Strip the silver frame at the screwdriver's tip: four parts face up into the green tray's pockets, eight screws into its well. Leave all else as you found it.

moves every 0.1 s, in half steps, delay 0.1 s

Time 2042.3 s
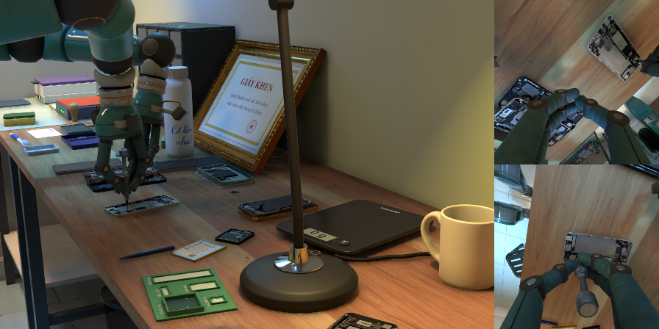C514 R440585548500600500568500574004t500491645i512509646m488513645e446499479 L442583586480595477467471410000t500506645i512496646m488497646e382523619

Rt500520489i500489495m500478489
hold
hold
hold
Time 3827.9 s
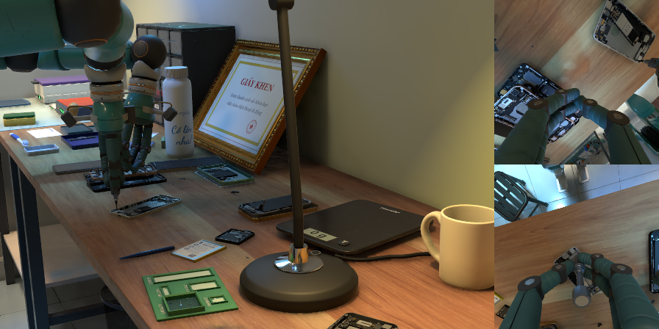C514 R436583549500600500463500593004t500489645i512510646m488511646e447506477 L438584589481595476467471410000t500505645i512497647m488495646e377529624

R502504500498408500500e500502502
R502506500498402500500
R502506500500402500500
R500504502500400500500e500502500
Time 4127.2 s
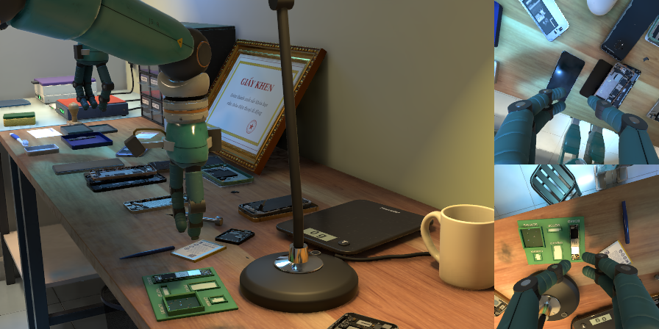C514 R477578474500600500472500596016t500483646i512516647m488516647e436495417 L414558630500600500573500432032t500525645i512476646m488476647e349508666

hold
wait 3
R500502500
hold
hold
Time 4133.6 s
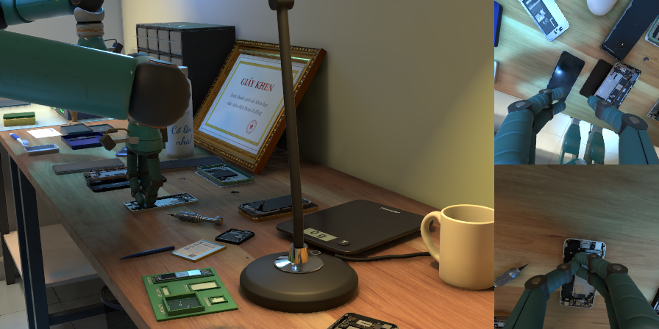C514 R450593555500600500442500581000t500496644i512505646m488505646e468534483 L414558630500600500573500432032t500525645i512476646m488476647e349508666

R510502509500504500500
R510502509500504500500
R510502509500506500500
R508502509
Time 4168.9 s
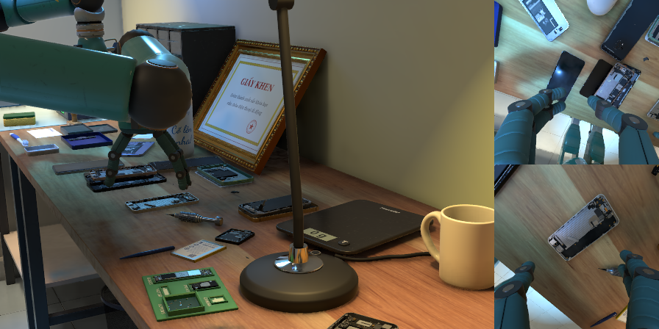C514 R451583551500600500599500484126t500425646i512573647m488573647e468534479 L414558630500600500573500432032t500525645i512476646m488476647e349509666

R500500500500496500500t500507500i500495500m500495500
R500500502500482500500t500513500i500488500m500488500
R502500502500470500500t500512500i500488500m500488500
R503500504500466502500t500510499i500489499m500489499
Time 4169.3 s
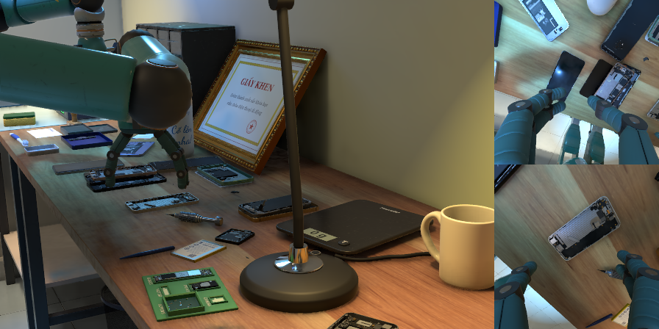C514 R451583551500600500600500496111t500435646i512563647m488563647e468533479 L414558630500600500573500432032t500525645i512476646m488476647e349509666

R503500504500466502500t500507500i500489500m500489500
R501500504500466500500t500506500i500489500m500489500
R500500502500466500500t500505500i500488500m500488500
R500500502500466500500t500506500i500488497m500488497
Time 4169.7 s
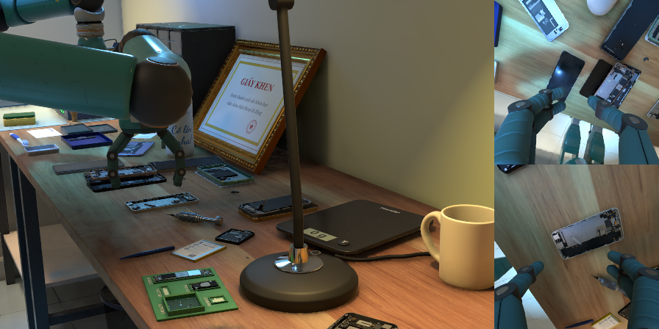C514 R451583552500600500598500518092t500443646i512552647m488552647e468533480 L414558630500600500573500432032t500525645i512476646m488476647e349509666

R502500502500466500500t500508500i500488493m500488493
R503500504500466500500t500509500i500487486m500487486
R503500504500466500500t500509498i500488487m500488487
R501500504500468500500t500509494i500490491m500490491
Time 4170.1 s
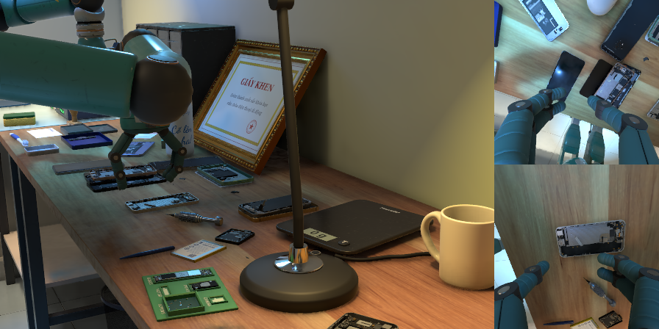C514 R452583552500600500591500542066t500452646i512535637m488535637e469532480 L414558630500600500573500432032t500525645i512476646m488476647e349509666

R501500504500468500500t500509491i500490496m500490496e502490502
R501500504500466500500t500510488i500491499m500490499
R502500502500466500500t500511489i500488500m500488500
R500502502500466500500t500509493i500495500m500495500
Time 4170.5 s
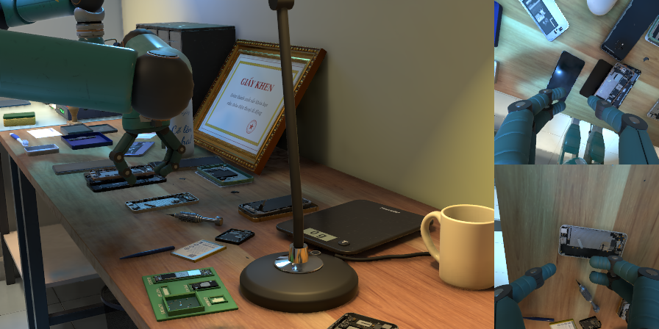C514 R452583553500600500577500563042t500464635i512523631m488523631e469531481 L414558630500600500573500432032t500525645i512476646m488476647e349509666

R503502504500466500500t500507497i500495500m500495500
R503504508500470500500t500506499i500496499m500496499
R506510511500476500500t500505500i500496500m500497500
R507522515500486500500t500508500m500498500
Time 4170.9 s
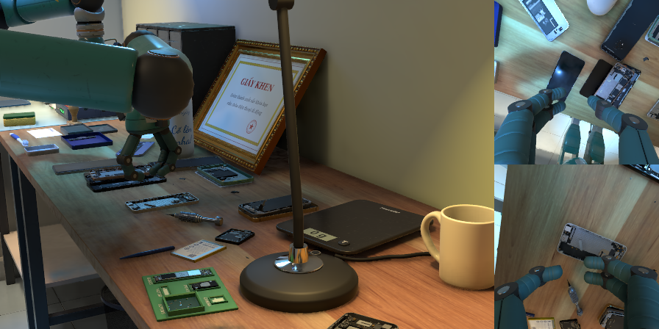C514 R453584554500600500559500581024t500474630i512516631m488516631e469531482 L414558630500600500573500432032t500525645i512476646m488476647e349509666

R509528517i500499500
R506518509t500506500
R500506502t500505500
Rt500501499i500499499m500498499
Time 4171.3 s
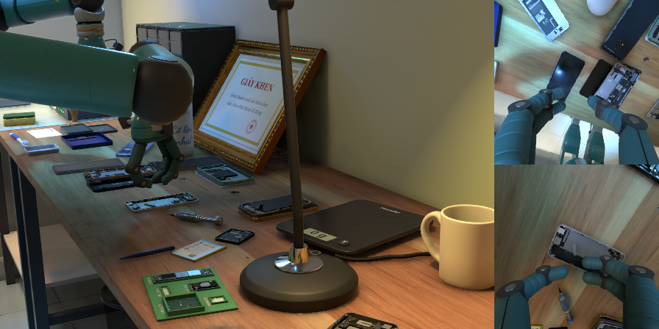C514 R454588557500600500557500582016t500482630i512515631m488515631e468533484 L414558630500600500573500432032t500525645i512476646m488476647e349509666

R500500500t500501500i500501500m500499500
Rt500501500i500501500m500501500
Ri500500501m500501500
hold
hold
hold
Ri500500499
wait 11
R491516506500498500500
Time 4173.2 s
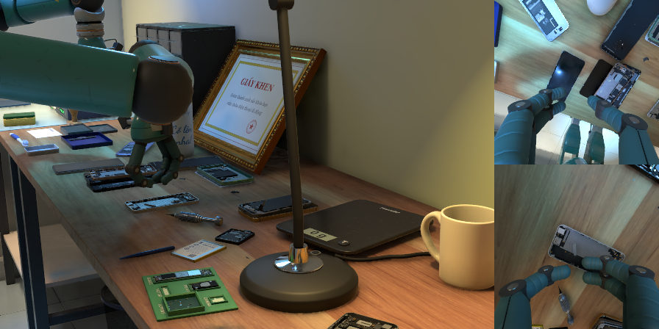C514 R454588557500600500557500582014t500483630i512515630m488515630e468533484 L414558630500600500573500432032t500525645i512476646m488476647e349509666

R483532509
R483536509500498500500
R489530506
R496526503
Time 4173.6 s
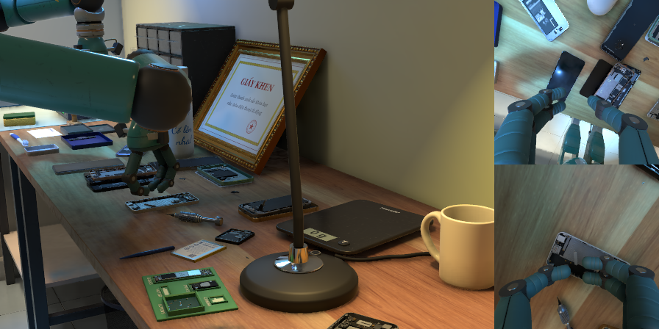C514 R451593558500600500556500583014t500483630i512515630m488515630e468536486 L414558630500600500573500432032t500525645i512476646m488476647e349509666

R498520500
R500512500
R500504500
hold
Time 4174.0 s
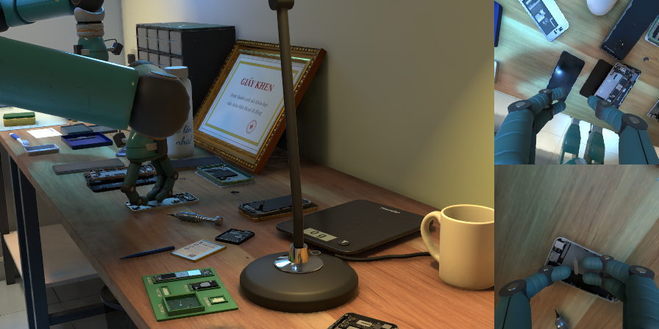C514 R450597558500600500556500583014t500483630i512515630m488515630e467538486 L414558630500600500573500432032t500525645i512476646m488476647e349509666

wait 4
R500502500
R500504500
hold
R500504500
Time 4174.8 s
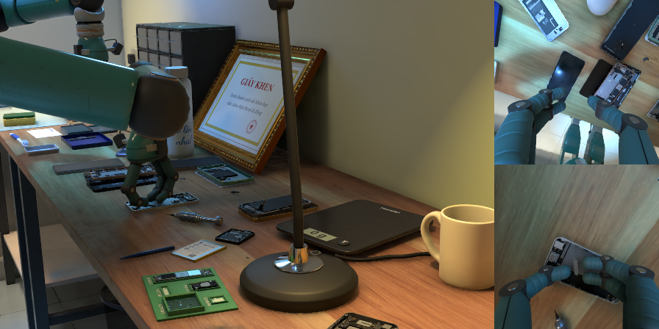C514 R450598558500600500556500583014t500483630i512515630m488515630e467539486 L414558630500600500573500432032t500525645i512476646m488476647e349509666

hold
R500504500
hold
hold
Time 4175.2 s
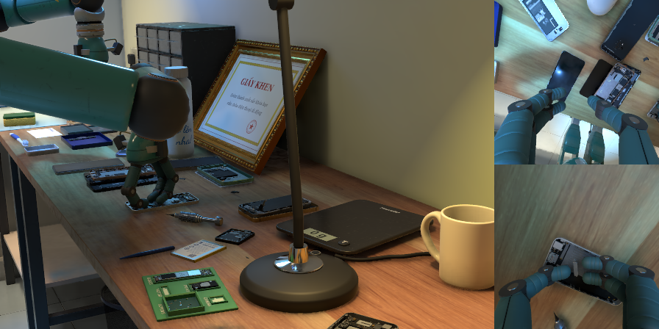C514 R450598558500600500556500583014t500483630i512515630m488515630e467539486 L414558630500600500573500432032t500525645i512476646m488476647e349509666

Rt500504500i500497501m500496500
Rt500505500i500496501m500495500
Rt500505500i500496500
Rt500504500i500495500m500495500
Rt500504500i500495500m500495500
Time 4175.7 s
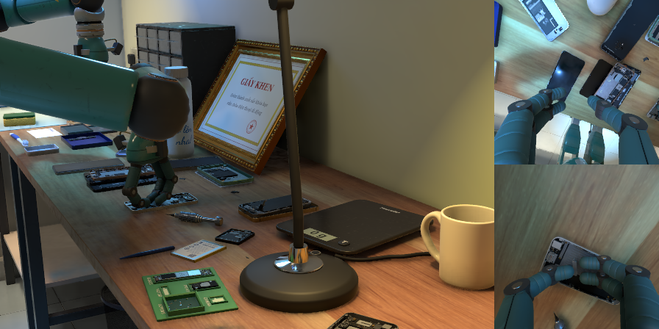C514 R450598558500600500556500583006t500488630i512511631m488511630e467539486 L414558630500600500573500432032t500525645i512476646m488476647e349509666

Ri500495500m500495500
Rt500504500i500495500m500495500
R500502500t500500499i500499499m500499499
Rt500502497i500499498m500498498
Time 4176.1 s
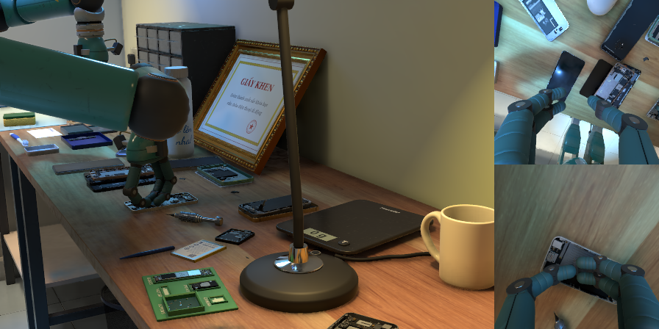C514 R450598558500600500556500583000t500490630i512507631m488507632e467539486 L414558630500600500573500432032t500525645i512476646m488476647e349509666

hold
Rt500504498i500497499m500497498
hold
R500502500
hold
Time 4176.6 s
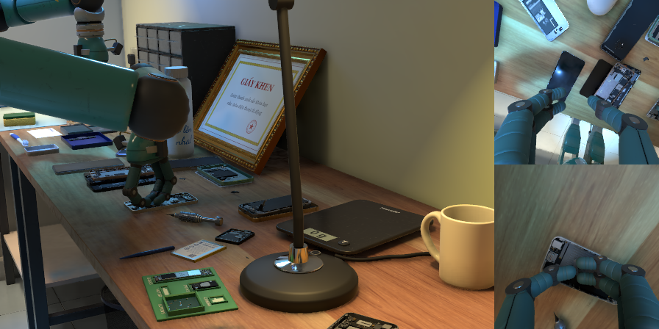C514 R450598558500600500556500583000t500490629i512508630m488507631e467539486 L414558630500600500573500432032t500525645i512476646m488476647e349509666

hold
hold
hold
hold
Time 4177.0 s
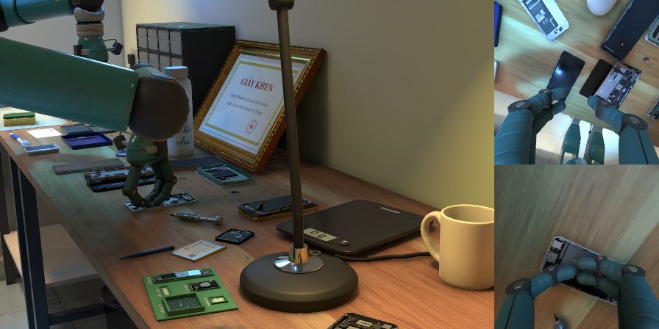C514 R450598558500600500556500583000t500490629i512507630m488507631e467539486 L414558630500600500573500432032t500525645i512476646m488476647e349509666

hold
R500502500
hold
hold
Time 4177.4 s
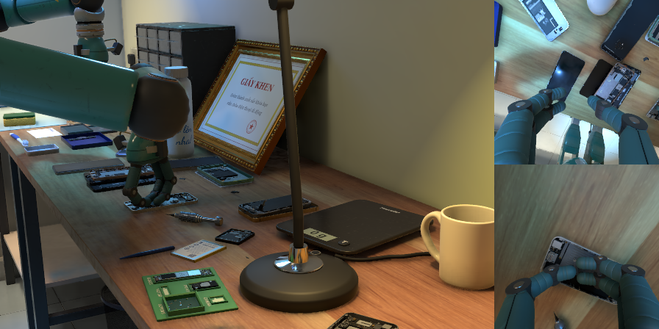C514 R450598558500600500556500583000t500490629i512507630m488507631e467539486 L414558630500600500573500432032t500525645i512476646m488476647e349509666

hold
R500498500
R500496500
R500490500
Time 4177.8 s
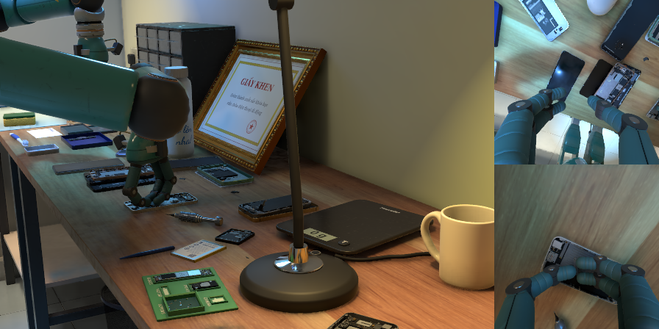C514 R450598558500600500556500583000t500490629i512507631m488507631e467539486 L414558630500600500573500432032t500525645i512476646m488476647e349509666

R500486500
R500484500
R500482500
R500480500
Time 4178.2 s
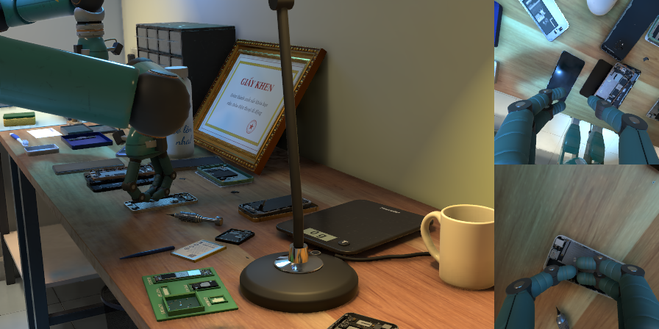C514 R450595558500600500556500583000t500490629i512507631m488507631e467537486 L414558630500600500573500432032t500525645i512476646m488476647e349509666

R500480500
R500482500
R500484500
R500490500
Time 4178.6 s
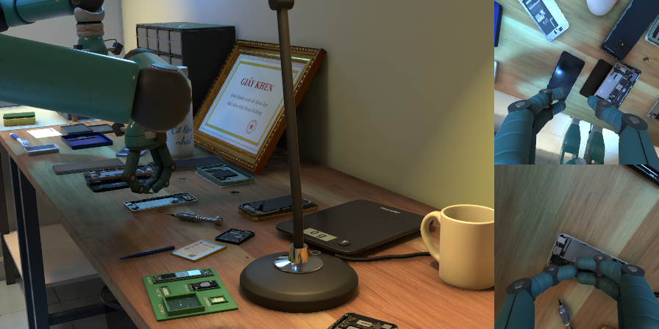C514 R450591558500600500556500583000t500490629i512507631m488507631e468535486 L414558630500600500573500432032t500525645i512476646m488476647e349509666

hold
hold
R504484487500502500500
R507472468500506500500
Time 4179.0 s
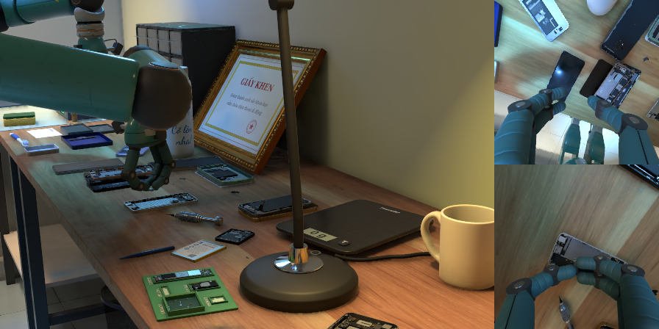C514 R450590558500600500556500583000t500490629i512507631m488507631e468535486 L414558630500600500573500432032t500525645i512476646m488476647e349509666

R511478443500512500500
R513494421500516500500
R518500410500518502500
R518500410500518502500
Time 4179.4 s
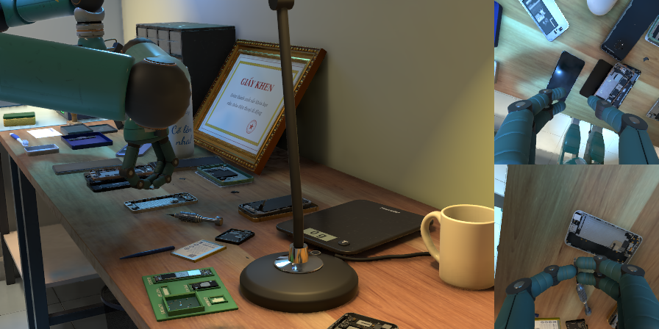C514 R453586542500600500565500576000t500490629i512507631m488507631e468532469 L414558630500600500573500432032t500525645i512476646m488476647e349509666

R518500410500518500500
R516500410500518500500e477472407
R518500410498518500500e473464407
R518500410498518500500e467458410
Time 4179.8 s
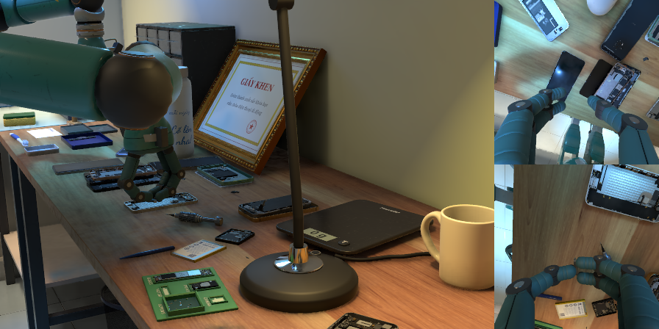C514 R457586523500600500575500567000t500490629i512507631m488507631e463526448 L414558630500600500573500432032t500525645i512476646m488476647e349509666

R518500410500516500500
R518500412500516500500
R518500410500518500500
R518500410500518500500
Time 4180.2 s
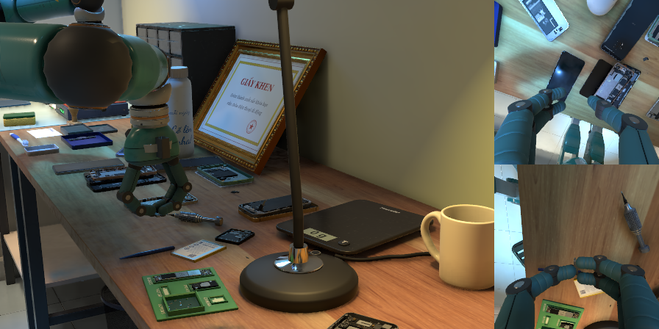C514 R461586504500600500582500557000t500490629i512507631m488507631e453516430 L414558630500600500573500432032t500525645i512476646m488476647e349509666

R518500410500518500500
R516500412500518500500
R518498410500518500500
R518500410500518500500
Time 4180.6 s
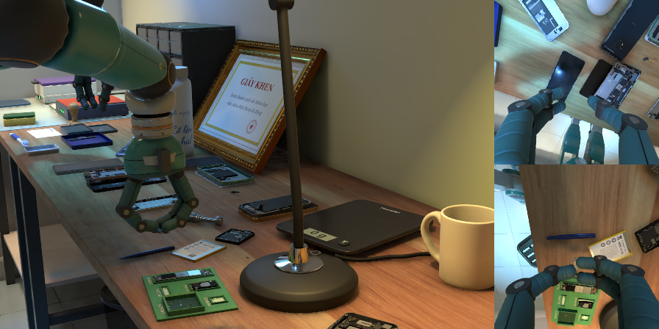C514 R464586487500600500589500546000t500490629i512507631m488507631e443506421 L414558630500600500573500432032t500525645i512476646m488476647e349509666

R518500410500518500500
R518500410500518500500
R517500416500516500500
R513504429498514500500
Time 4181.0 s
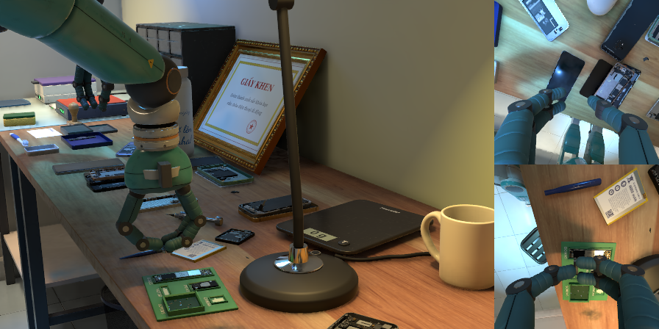C514 R468586466500600500594500533000t500490629i512507631m488507631e429489415 L414558630500600500573500432032t500525645i512476646m488476647e349509666

R507514456
R503524481500504500500
R501520494
R502508500500500498500
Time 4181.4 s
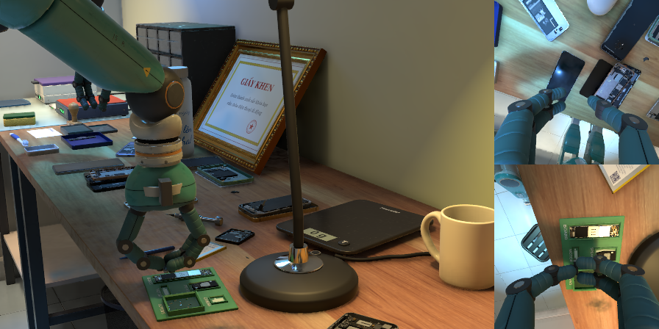C514 R469590460499600500596501529000t500490629i512507631m488507631e427487415 L414558630500600500573500432032t500525645i512476646m488476647e349509666

R500500500
hold
R498502500
R498512502t500503499i500497498m500496498
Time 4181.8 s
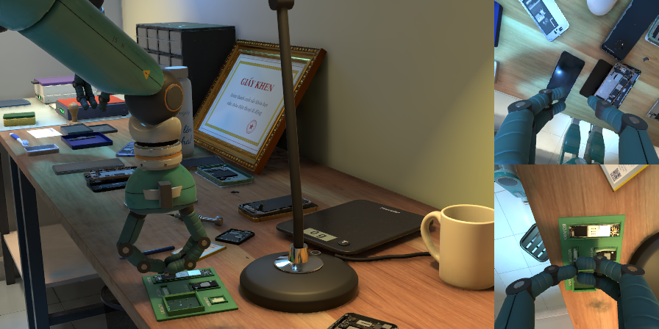C514 R469590460500600500596500529000t500490629i512507631m488507631e428488415 L414558630500600500573500432032t500525645i512476646m488476647e349509666

R497522505500502500500
R499524504
R498520502
R500516500
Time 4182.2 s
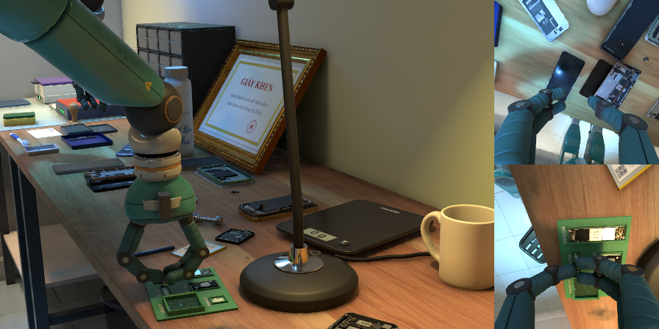C514 R469595460500600500596500528000t500490630i512507630m488507630e430490415 L414558630500600500573500432032t500525645i512476646m488476647e349509666

R500512500
R500506500
hold
hold
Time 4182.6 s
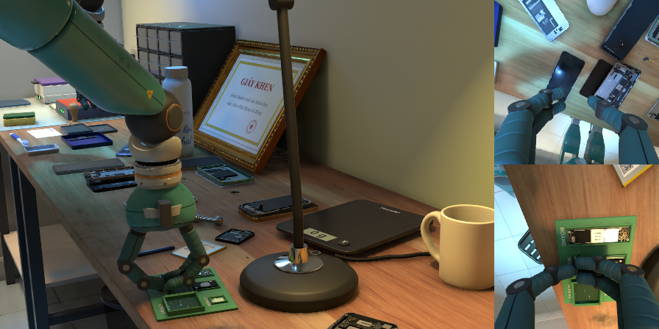C514 R469596460500600500596500528000t500490631i512506630m488506630e431491415 L414558630500600500573500432032t500525645i512476646m488476647e349509666

R500502498500502500500
R502504498500504500500
R502504500t500504497i500499500m500498500
hold
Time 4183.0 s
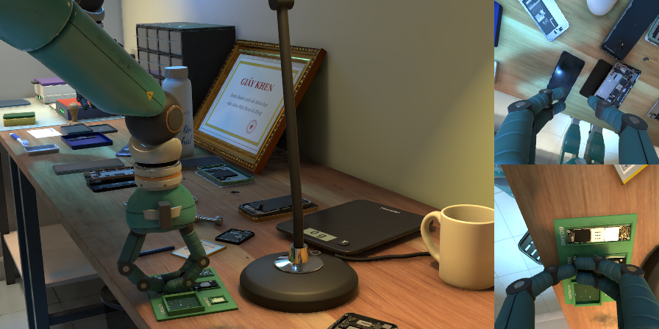C514 R469597460500600500596500527000t500490631i512506630m488506630e431492415 L414558630500600500573500432032t500525645i512476646m488476647e349509666

hold
R500502500
R500504500
hold
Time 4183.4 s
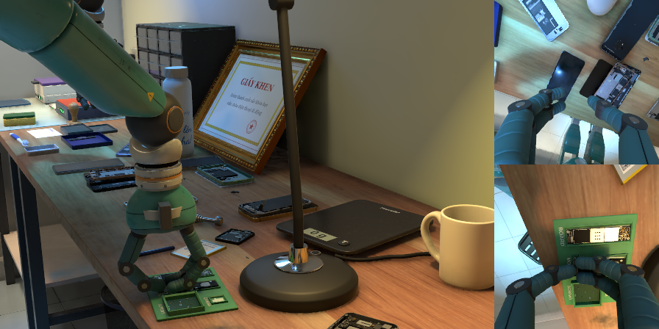C514 R469597460500600500596500527000t500490630i512507631m488507631e431492415 L414558630500600500573500432032t500525645i512476646m488476647e349509666

hold
Rt500503498m500498499
Rt500501500i500499500m500499500
Rt500499500i500501500m500501500
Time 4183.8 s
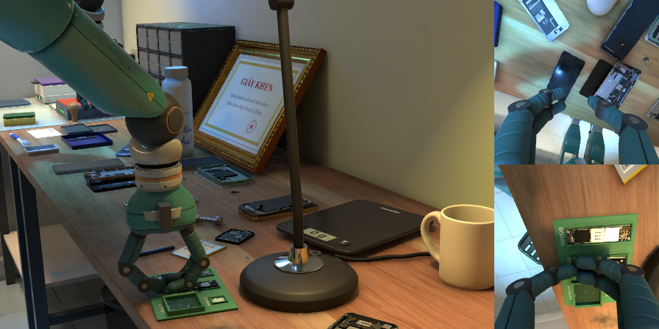C514 R469597460500600500596500527000t500490630i512507631m488507631e431492415 L414558630500600500573500432032t500525645i512476646m488476647e349509666

Rt500498500i500502500m500502500
Rt500496500i500504500m500504500
Rt500495500i500505500m500505500
Rt500493501i500506500m500508500
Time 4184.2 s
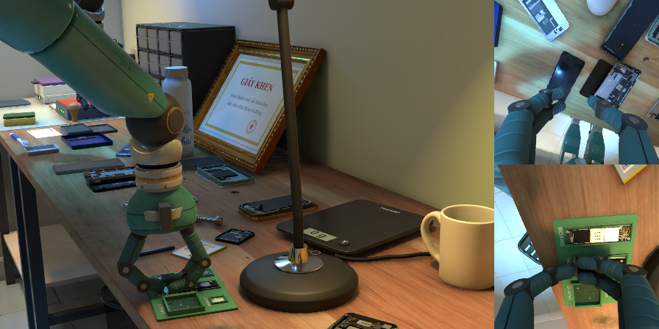C514 R469597460500600500596500527005t500488629i512510631m488510631e431492415 L414558630500600500573500432032t500525645i512476646m488476647e349510666

Rm500507500
Rt500498500m500504500
Rt500501500m500501500
Rm500499500
Rt500501500
hold
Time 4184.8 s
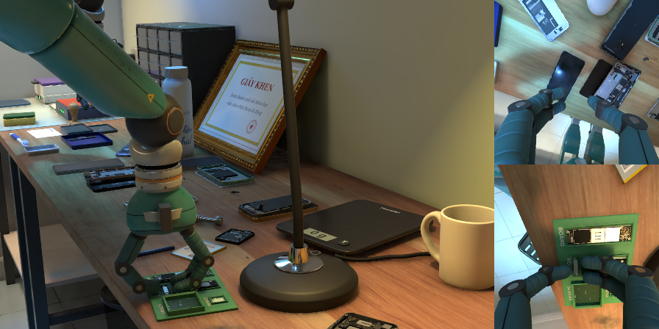C514 R469597460500600500596500527013t500484630i512514631m488515631e431492415 L414558630500600500573500432032t500525645i512476646m488476647e349509666

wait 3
R500498500
R500488500
R502476498
R502458489
R505446481
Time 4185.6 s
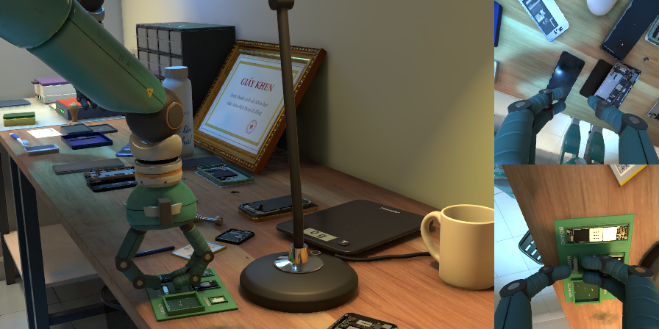C514 R469594460500600500596500527013t500484630i512514631m488515631e429489415 L414558630500600500573500432032t500525645i512476646m488476647e349510666

R505442479
R505450481e469474495
R504470487
R501490496
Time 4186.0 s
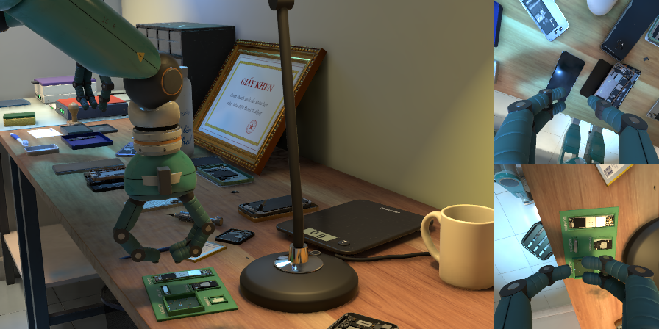C514 R470583456501600500596499527013t500484630i512514631m488515631e422483415 L414558630500600500573500432032t500525645i512476646m488476647e349509666

hold
hold
R501500516500484500500t500498500i500503500m500502500
R499500533500470500500
